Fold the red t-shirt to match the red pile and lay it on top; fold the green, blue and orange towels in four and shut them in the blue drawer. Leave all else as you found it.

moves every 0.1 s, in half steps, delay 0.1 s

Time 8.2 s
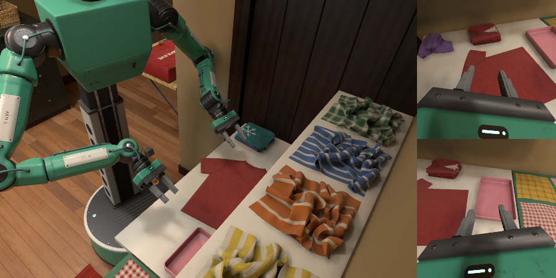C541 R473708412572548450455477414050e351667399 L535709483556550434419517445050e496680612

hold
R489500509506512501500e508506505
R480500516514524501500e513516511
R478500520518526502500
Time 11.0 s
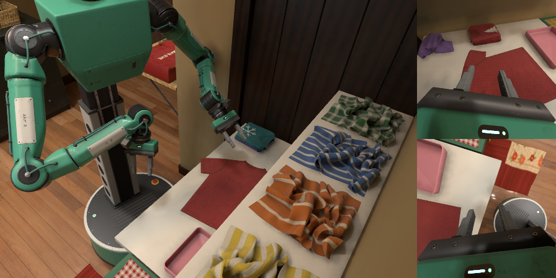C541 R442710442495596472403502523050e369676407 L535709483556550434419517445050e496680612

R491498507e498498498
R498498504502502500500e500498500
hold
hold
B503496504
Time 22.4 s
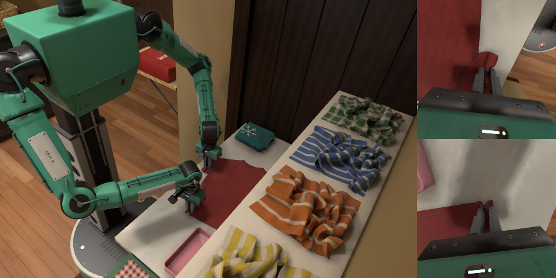C541 R487758435500600500414500551011e404690395 L504757495500600500414500551011e492675583

R502504496500500500494 L506506497500500498495
R505504494 L507506495
L504506496
hold
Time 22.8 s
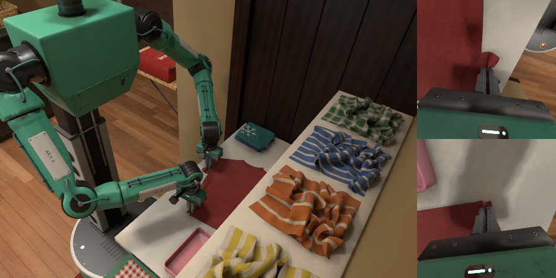C541 R488758435500600500414500551004e405690396 L505757494500600500414500551004e492675582

R498504498500500500490
hold
hold
R500498496500500502500 L507494495500500502500
R503492494 L515482491502500502500
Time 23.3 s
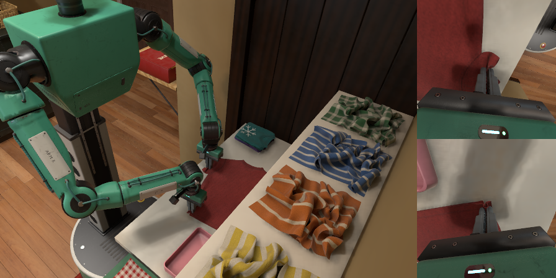C541 R488758434500600500414500551003e405690396 L505757494500600500414500551004e493675582

R505488492502500504500 L517472488502500502500
R505486492504500504500 L515468485502500504500
R505486494 L517470488
R504486496502500502500 L517472488502500504500
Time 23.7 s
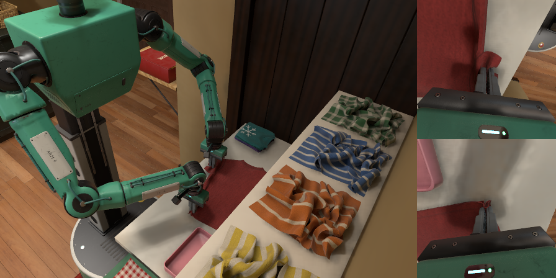C541 R490756433497600502414497551003e407689395 L510752491497600501414497551004e496674580

R504486496504500504500 L517474488504500504500
R505488494503500506500 L519476486504500504500
R507488495503500506500 L521474486504500504500
R509488493504500504500 L521472488504500504500
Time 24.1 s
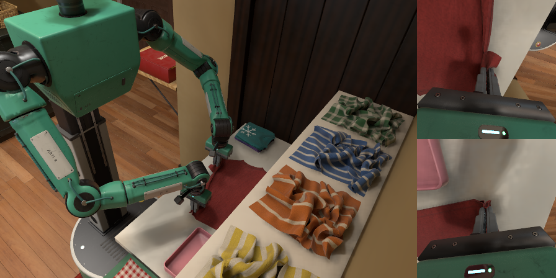C541 R491753432494600504414493551003e409687395 L515746489494600504414493551004e500674576

R507486493504500504500 L521472488503500506500
R507486493503500506500 L524472484503500506500
R509486493503500506500 L524472484503500506500
R509486493503500506500 L524474484503500506500
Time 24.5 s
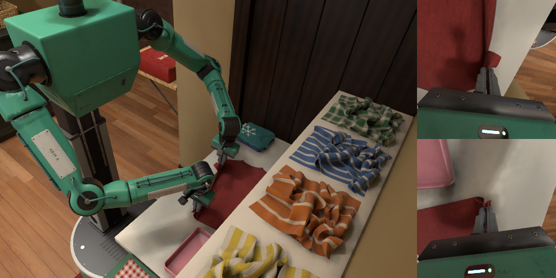C541 R493751430489599506415488551003e413685396 L520741486489599506415488551004e504673571

R509488493503500506500 L524478484503498506500
R509492495503500506500e524482502 L524482484503500506500
R507494495505500509500e524484502 L524486484505500507500
R505494494505500509500 L522492484505500507500
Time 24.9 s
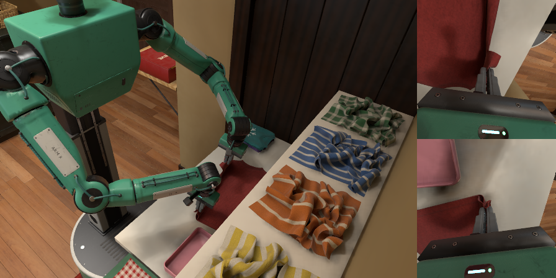C541 R496749429484598509415482550003e417683396 L526736482484598509416482550004e507673565

R505498494503500506500 L522500484503500506500
R504500496503500506500 L523506486503500506500
R504500496505500509500 L523512486505500509500
R504502496505500509500 L523516486505500509500
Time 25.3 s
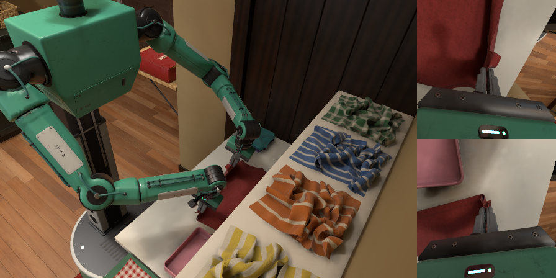C541 R497749428479597512417475550003e421681398 L531737479479597513417475550004e510675557

R504504496505500509500 L522520484505500509500
R502504496505500509500 L521520486503500506500
R500504498505500507500 L519520486503500506500
R500504498503500506500 L517520488503500506500
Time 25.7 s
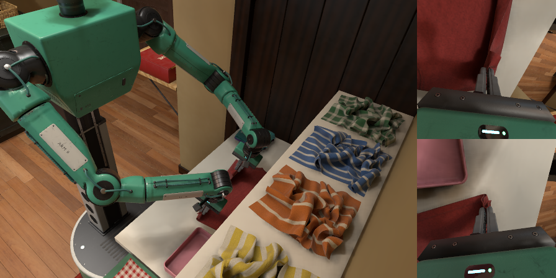C541 R499750427472595517419468548003e425679400 L537742476472595516419468549004e511676548

R500504496503500506500 L515522487503500506500
R500506498503500506500 L515522489504500504500
R500508498503500506500 L515522491504500504500
R500510500503500506500 L513524491504500504500
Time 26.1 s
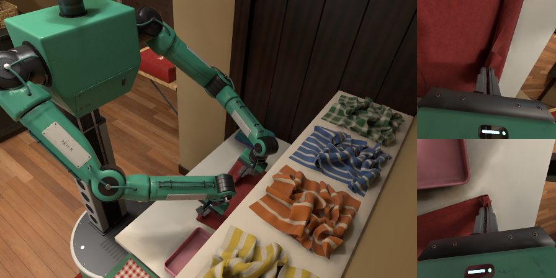C541 R499752427468593519420463548003e428677403 L541748473468593519420462548004e512676540

R498510500503500506500 L511526491504500504500
R496510500504498504500 L511524493504500504500
R498504500 L506512497
R498500500500500500500 L500502498
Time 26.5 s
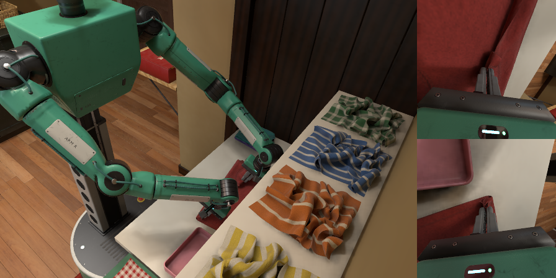C541 R500754427464591521422458546003e431675406 L544754471464591521422458546004e513677533

hold
hold
hold
hold
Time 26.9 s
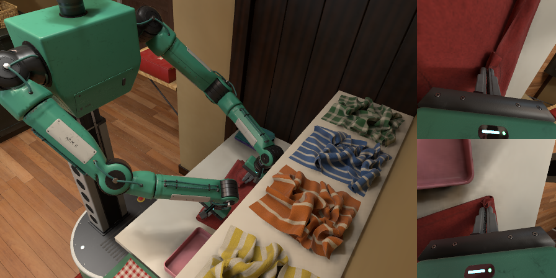C541 R500754427464591521422458546003e431675406 L544754471464591521422458546004e513677533

R496498498500500500513 L498498500500500500512
R498498498500500500523 L498498498500500500524
R500498498 L500496498
R502496498498500498500 L502496498498500498500
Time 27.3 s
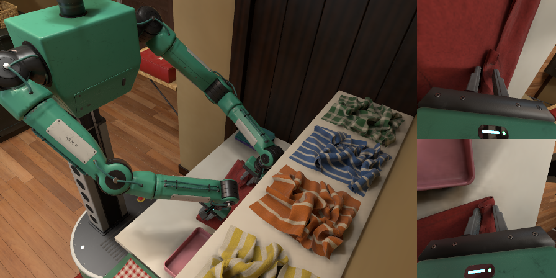C541 R500755426464591521422458546026e432675406 L545754471464591521422458547028e513676533

R502496498498500496500 L502498498498500496500
R502498496498500496500 L502498496498500496500
R505498494497500494500 L509498495497500494500
R507498493495500491500 L513496491495500491500
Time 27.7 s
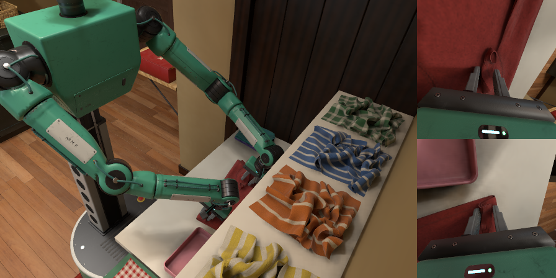C541 R502754425467592519420462547026e431675405 L546754470467592520421462547028e513676533

R509498493495500491500 L517496492495500491500
R513496493495500489500 L519498490493500489500
R515496489493500487500 L521498490493500487500
R515498489491500485500 L521498488493500487500
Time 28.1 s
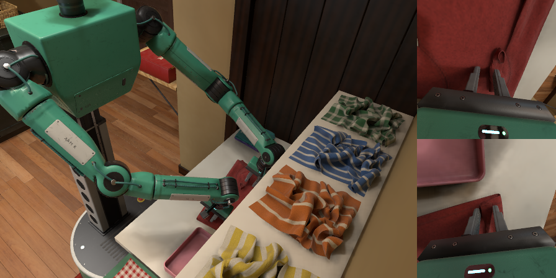C541 R505754424474596515418470549026e430675404 L551754468474595515418470549028e513676534

R515498489491500485500 L521496486493500487500
R515498487491500485500 L521496486493500487500
R515498487491500485500 L523498488493500487500
R515496491491500485500 L521498490493500487500
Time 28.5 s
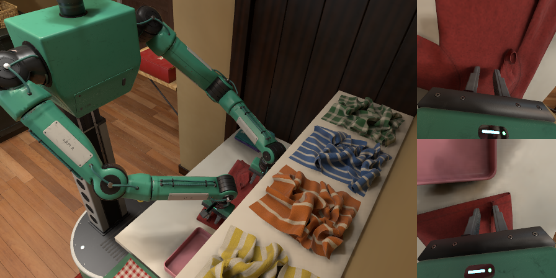C541 R509754421485599508415483550026e428676402 L556754465483598510416480550028e514675534

R513494491493500485500e497496488 L519496490493500487500
R511492491493500485500 L515494489493500489500
R511486491493500487500 L513486489495500491500
R511482493493500487500 L513480489495500489500
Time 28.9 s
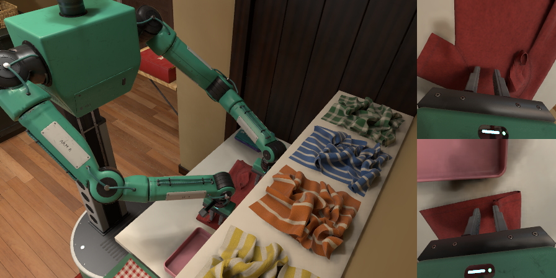C541 R512753419496600503414495551026e426677398 L561753463491599505415490551028e514675535

R511474491491500487500 L515474491495500489500
R511468491491500487500 L515470493495500491500
R511464493493500485500 L513466491495500491500
R509468493493500487500 L511468491495500491500
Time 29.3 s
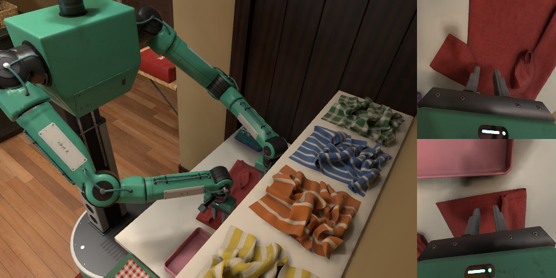C541 R515746417506600496414507551026e423677395 L564746461498600501414498551028e515673537

R504480496 L505478494
R500492498498502498500
hold
R496498500 L498498500
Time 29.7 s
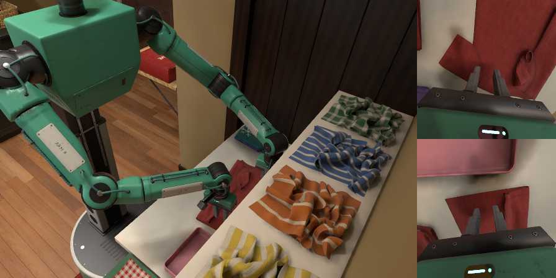C541 R516744417509599494415511551026e423677394 L565744460500600500414500551028e516673538

L494498501500500498479
L474498518498500496500
L454498538497500494500
L448498543495500491500
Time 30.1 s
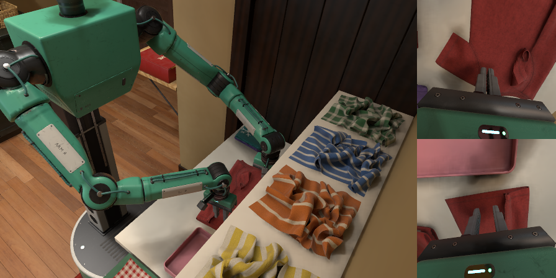C541 R516744417509599494415511551026e423677394 L560744464503600499414503551004e513674546

L448498541493500489500
L450498536493500489500
L455498534495500491500
L457500532495500491500
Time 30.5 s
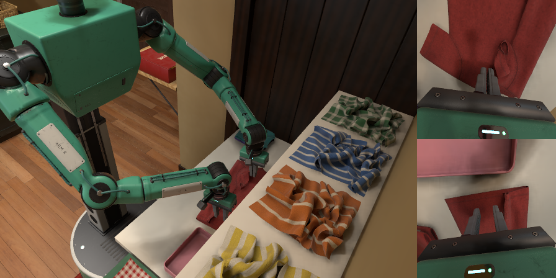C541 R516744417509599494415511551026e423677394 L550744473511599493415513551004e508674561

L459500530495500489500
L459498528495500489500
L462500525495500489500
L464510523493500489500
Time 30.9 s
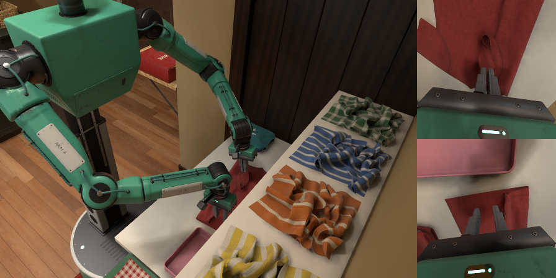C541 R516744417509599494415511551026e423677394 L541744479519598489416522550004e504672572

L466518523493500487500
L472526517493500487500
L479532512495500489500
L487536507497500492500
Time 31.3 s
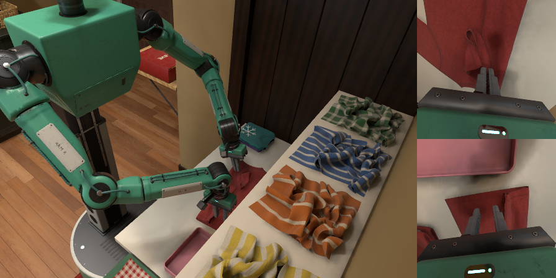C541 R516744417509599494415511551026e423677394 L536750483527595484418531548004e498673579

L494538501497500494500
L504524496
L513506491
L519498488
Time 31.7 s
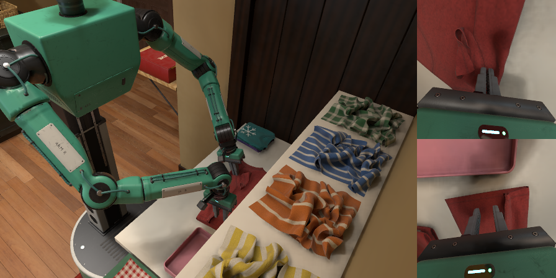C541 R516744417509599494415511551026e423677394 L537756482529594483419534548004e497675577

L519500488
L517498488
L517498488
L519498488
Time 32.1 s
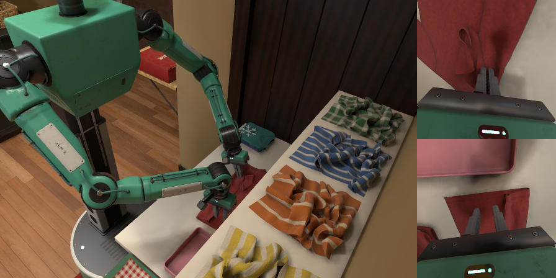C541 R516744417509599494415511551026e423677394 L541756480529594483419534548004e498676574

L521498488
L521498488
L521498486
L522498484
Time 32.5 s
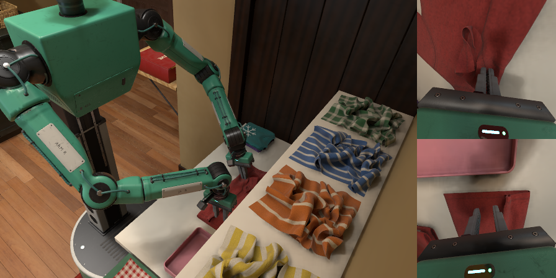C541 R516744417509599494415511551026e423677394 L546756477529594483419534548004e500677570

L522498484500500502500
L523498486502500504500
L526498484502500504500
L526498484504500504500
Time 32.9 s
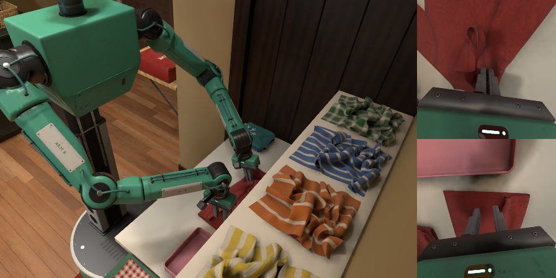C541 R516744417509599494415511551026e423677394 L552756473527595483418531548004e503677565

L526498484503500506500
L526496482503500506500
L524496482505500507500
L524496484505500507500
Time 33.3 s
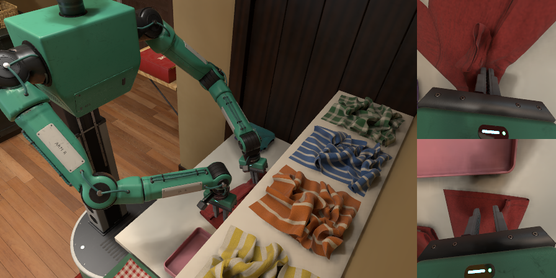C541 R516744417509599494415511551026e423677394 L558756469522597487417525549004e506677557

L526496484503500508500
L524490484503500508500
L524484484505500507500
L524474484505500507500
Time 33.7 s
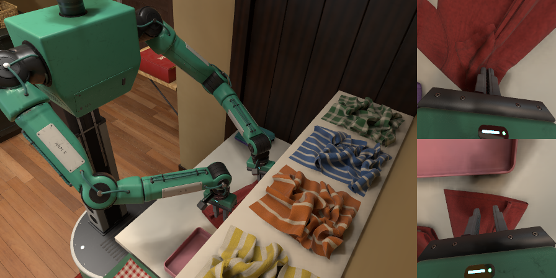C541 R516744417509599494415511551026e423677394 L564754466516598490416519550004e510676550

L522468484505500509500
L513476491
hold
L498496500
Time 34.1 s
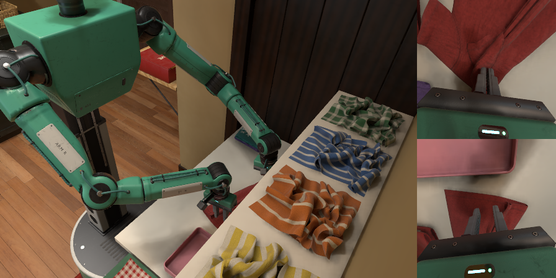C541 R516744417509599494415511551026e423677394 L568750464512599493415514551004e513674545

hold
hold
hold
L485464511
L474430524500500500540
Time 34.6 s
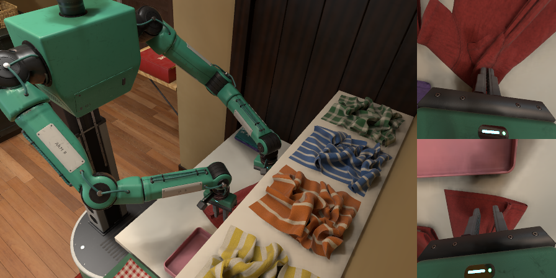C541 R516744417509599494415511551026e423677394 L567749464512599493415514551004e513674548

L474424540498500498540
L477430550496500496540
L479434554498500496540
L479434554498500496540
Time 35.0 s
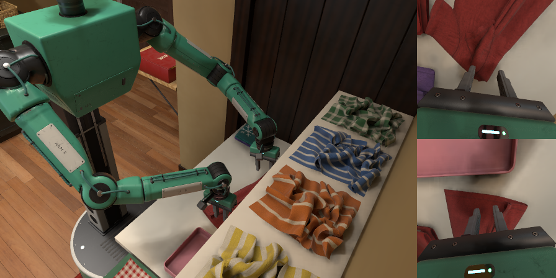C541 R516744417509599494415511551026e423677394 L562734473514599491415517550065e513667563

L479434554496500496535
L479438550496500496500
L487460533
hold
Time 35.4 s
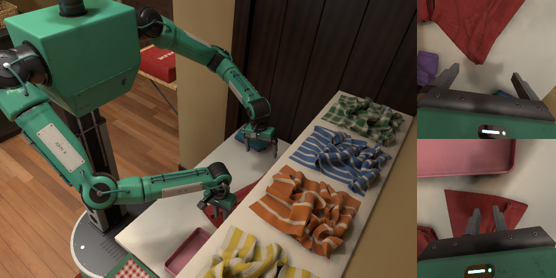C541 R516744417509599494415511551026e423677394 L559720484518598489416521550110e512659577

hold
hold
R491500513502504500486 L501518490504504502460
R483502527504508502500 L504540480505508507460
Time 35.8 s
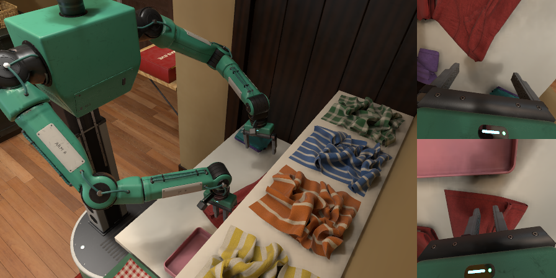C541 R516744417509599494415510552026e422677394 L559721485517598489416520550106e513660575

R481504528504510504500 L506548474505508509460
R481506528504512504500 L508546475507508509460
R481504530504512504500e503506512 L506546474507510509460
R481502528504510504500 L506544474505510509478
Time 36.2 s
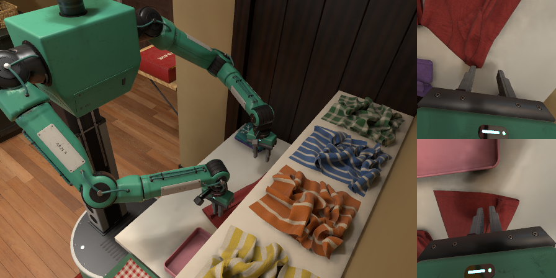C541 R513746424506600497419506559012e422680397 L561732479510599493419512557024e514666564

R479504528504510504500 L506544474505508509500
R479504528504510504500 L506544476505508507500
R481504528502510504500 L506544476505508507500
R483506527502510504500 L506544478505508507500
